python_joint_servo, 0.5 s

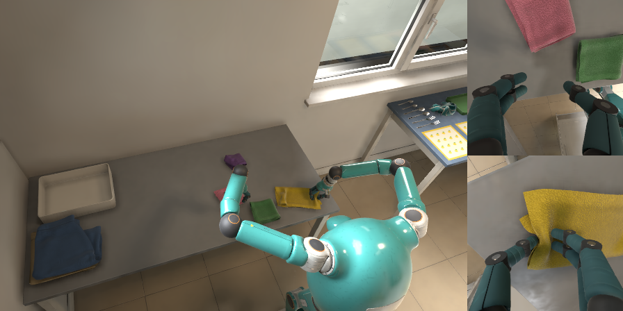R joints 82 51 -91 101 84 -56 -5, 448 -113 21, 6 19 -98, 30 93 20, 21, tips 0 -21 145, 12 17 147, -12 17 147. L joints 82 79 -77 94 -83 81 -71, 470 370 158, 0 1 -100, -24 -97 -1, 58, tips 0 38 145, 12 -37 147, -12 -37 147. Torso joints 487. Base. Camera -354 760 1567, 60 -25 -76, -32 -95 7
right.servo_j([1.434, 0.894, -1.596, 1.755, 1.460, -0.970, -0.081])
right.gripper.move(0.021)
right.move_thumb(0.000, -0.021, 0.145)
right.move_index(0.012, 0.017, 0.147)
right.move_middle(-0.012, 0.017, 0.147)
left.servo_j([1.428, 1.378, -1.349, 1.641, -1.447, 1.417, -1.245])
left.gripper.move(0.058)
left.move_thumb(0.000, 0.038, 0.145)
left.move_index(0.012, -0.037, 0.147)
left.move_middle(-0.012, -0.037, 0.147)
torso.move(0.487)
base.move(0.000, 0.000, 0.000)

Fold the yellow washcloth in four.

right.servo_j([1.411, 0.908, -1.583, 1.763, 1.450, -0.924, -0.089])
right.gripper.move(0.000)
right.move_thumb(0.000, -0.012, 0.145)
right.move_index(0.012, 0.007, 0.146)
right.move_middle(-0.012, 0.008, 0.147)
left.servo_j([1.430, 1.378, -1.349, 1.641, -1.447, 1.418, -1.246])
left.move_index(0.012, -0.037, 0.146)
left.move_middle(-0.012, -0.038, 0.147)
